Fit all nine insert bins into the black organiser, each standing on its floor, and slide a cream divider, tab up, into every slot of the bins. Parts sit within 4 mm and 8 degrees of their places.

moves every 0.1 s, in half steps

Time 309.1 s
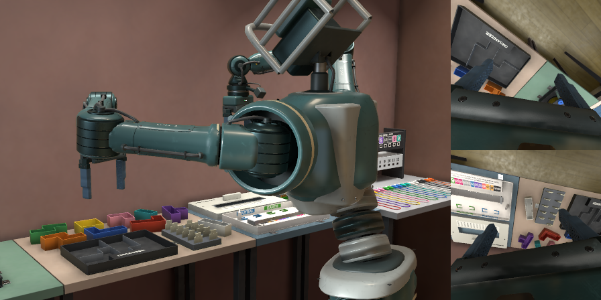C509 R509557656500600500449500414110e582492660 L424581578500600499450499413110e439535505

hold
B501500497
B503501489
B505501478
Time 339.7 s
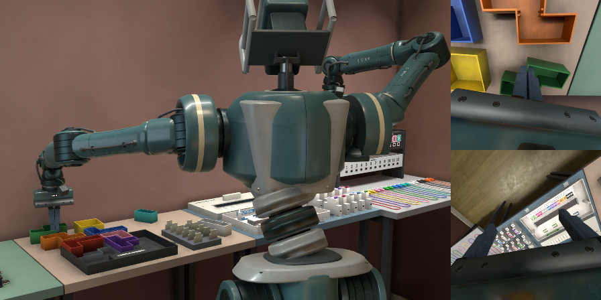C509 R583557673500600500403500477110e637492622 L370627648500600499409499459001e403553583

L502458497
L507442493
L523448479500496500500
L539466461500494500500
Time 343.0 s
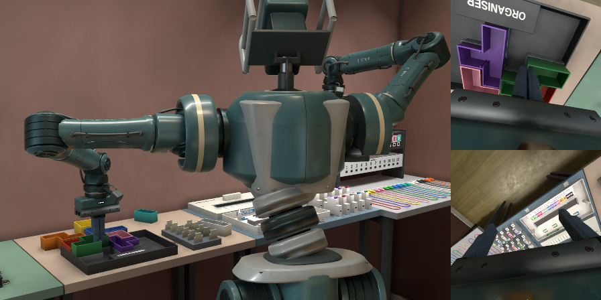C509 R583557673500600500403500477110e637492622 L413623606501600499420500440001e402539538

L500510500
L500510500
L500512500
L500512500
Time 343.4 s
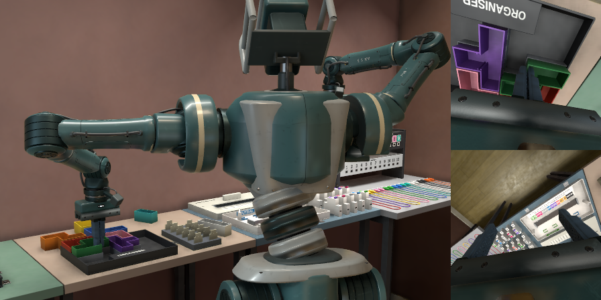C509 R583557673500600500403500477110e637492622 L413625606501600499420500440001e402539539

L500510500
L500508500
hold
L500502500
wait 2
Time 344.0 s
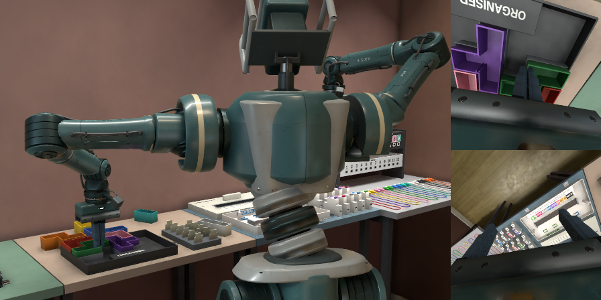C509 R583557673500600500403500477110e637492622 L413626606501600499420500440001e402540539

L500502500500500500515
L500498500
L500488500
L500476500
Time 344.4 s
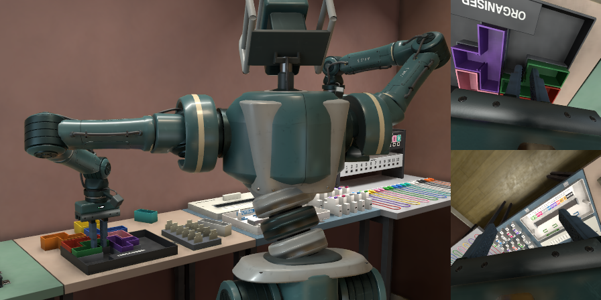C509 R583557673500600500403500477110e637492622 L413625606501600499420500440016e402540539

L499470502
L493470507
L476482523
L456494543
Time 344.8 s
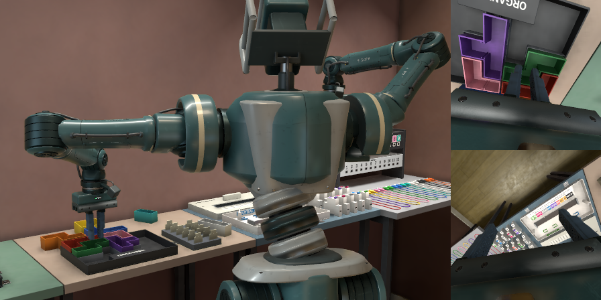C509 R583557673500600500403500477110e637492622 L410620610501600499420500440016e402539539

L435500560500498500500
L424500570
L418500575499498502500
L421500575499498502500e489518579
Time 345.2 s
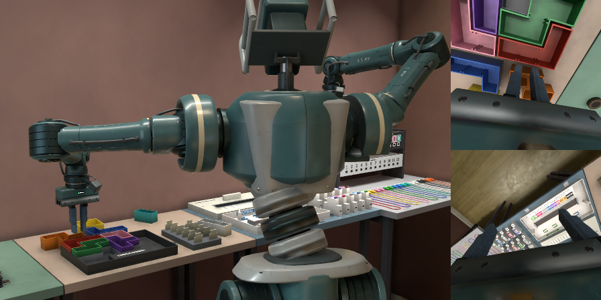C509 R583557673500600500403500477110e637492622 L393620626501600499421500439016e399545552

L429500566
L440498556502498501500
L462506533
L483508515
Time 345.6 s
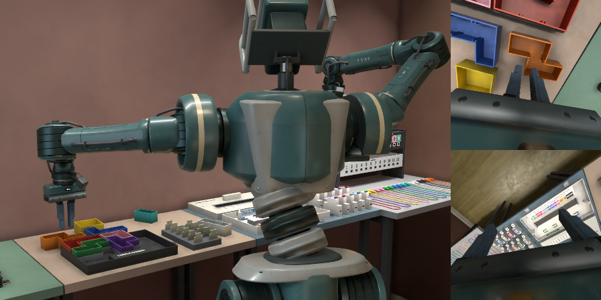C509 R583557673500600500403500477110e637492622 L382621636501600499421500438016e399547565

L495506504
hold
hold
L498514499
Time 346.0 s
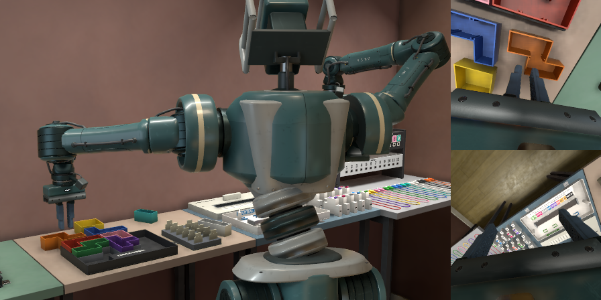C509 R583557673500600500403500477110e637492622 L382621636500600499421500438016e399547566

L498528499
L500530500
L500526500
L500516500
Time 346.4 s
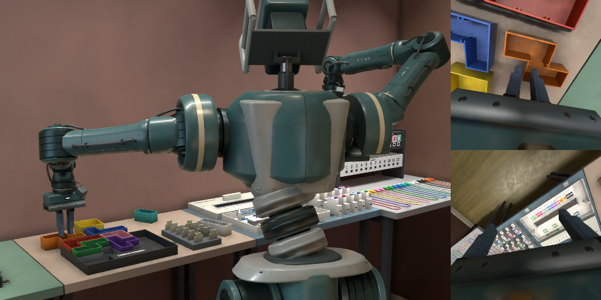C509 R583557673500600500403500477110e637492622 L382627636500600499421500438016e400549567

hold
hold
L502500501499500502484
hold
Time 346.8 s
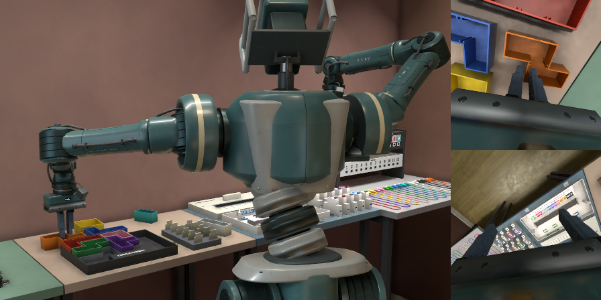C509 R583557673500600500403500477110e637492622 L382628636500600499421499438007e400549568

hold
hold
L498498499
L498492499
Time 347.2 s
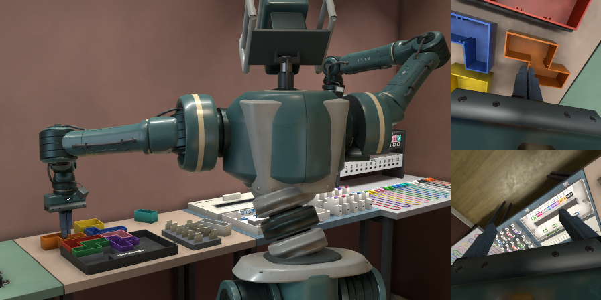C509 R583557673500600500403500477110e637492622 L382627636500600498421499438001e400549568

L500480500
L503458499
L508444498
L529450495
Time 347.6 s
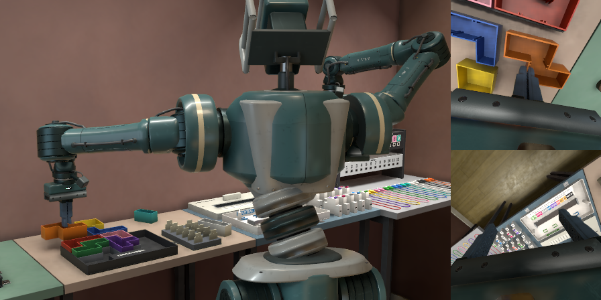C509 R583557673500600500403500477110e637492622 L383618636499600499421499438001e399547565

L551464490
L575482484
L591496480
L600500479501502498500
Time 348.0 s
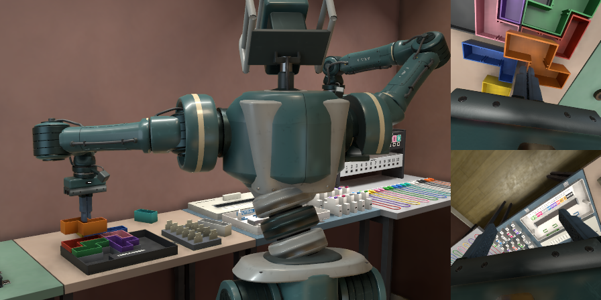C509 R583557673500600500403500477110e637492622 L401615632499600499421499438001e399545559

L600500479
L598500480
L600502479498502499500
L601502480
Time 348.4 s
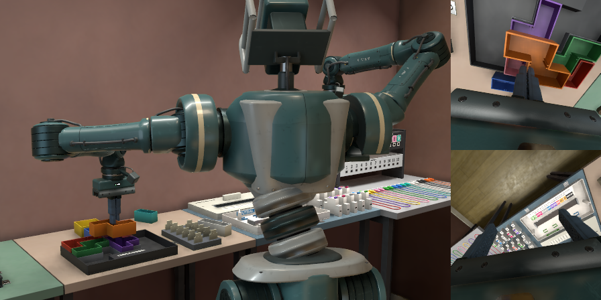C509 R583557673500600500403500477110e637492622 L423615627500600499420499440001e399545557

L601500480e498500518
L598500480e498498525
L593500482e499504531
L577500483
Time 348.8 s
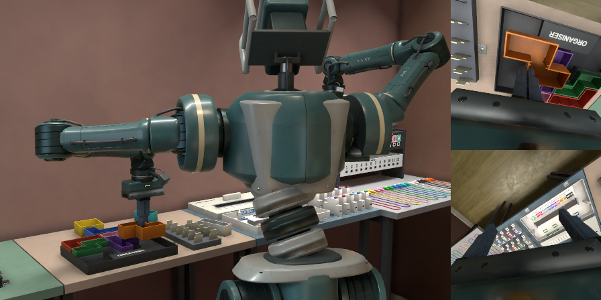C509 R583557673500600500403500477110e637492622 L443615622500600499420499440001e399546562

L555502488500502500500
L529506495
L511510498
L503508499499500497500
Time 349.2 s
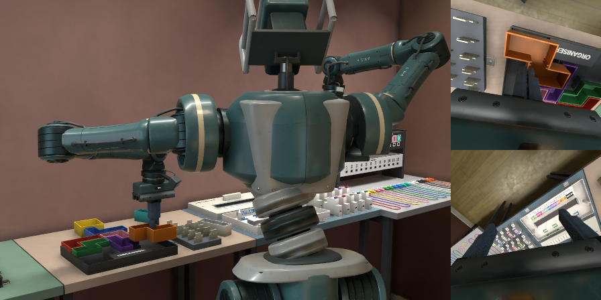C509 R583557673500600500403500477110e637492622 L449616621500600499420499440001e399547566

hold
hold
hold
L497504501
L497508501
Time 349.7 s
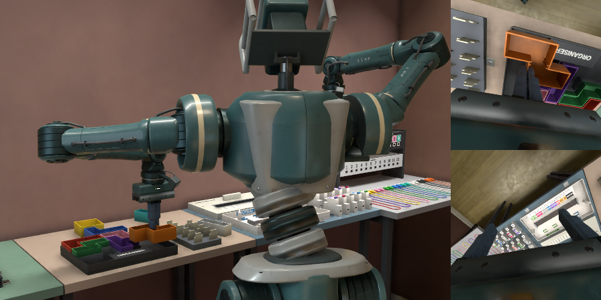C509 R583557673500600500403500477110e637492622 L449616621501600499420500440001e399548566

L500510500500502500500
L500510500
L500512500
L500512500
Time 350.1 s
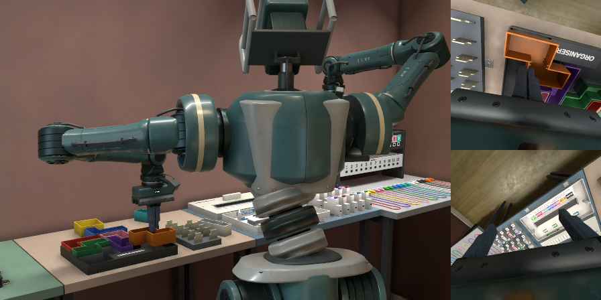C509 R583557673500600500403500477110e637492622 L449618621501600499419500441001e399548566

L500512500
L500510500
L500510500
L500512500
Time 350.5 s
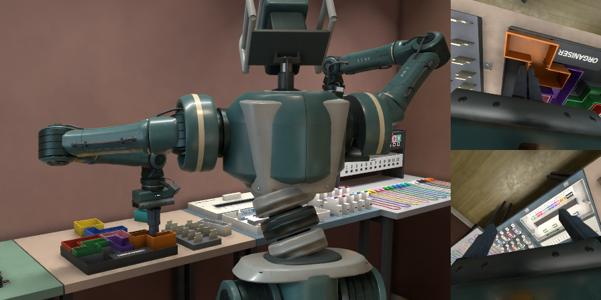C509 R583557673500600500403500477110e637492622 L449621621501600499419500441001e399549567

L500512500
L500512500
L500510500
L500510500
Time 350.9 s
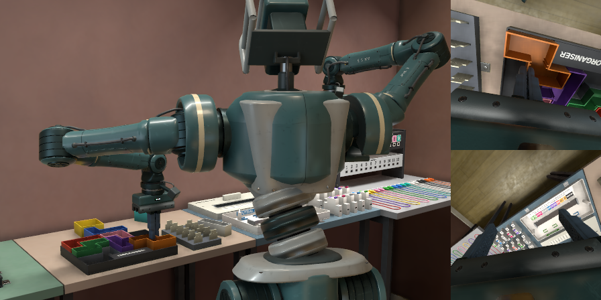C509 R583557673500600500403500477110e637492622 L449624621501600499419500441001e400550567

L500512500
L500512500
L500510500
L500506500
